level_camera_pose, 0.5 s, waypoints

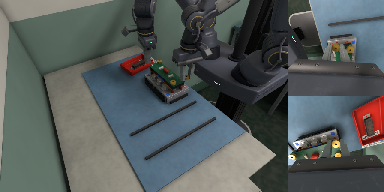R -11 419 704, 0 100 0, -31 0 95, 22. L 145 421 558, 0 100 0, -95 0 -31, 22. Base. Camera 551, -4 68 73, 100 6 0
R497605426500600500469500595022 L536605390500600500405500469022 B500500500

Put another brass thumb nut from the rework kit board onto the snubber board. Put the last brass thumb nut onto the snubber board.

R503605426500600500421500561000 L533606395500600500439500421000
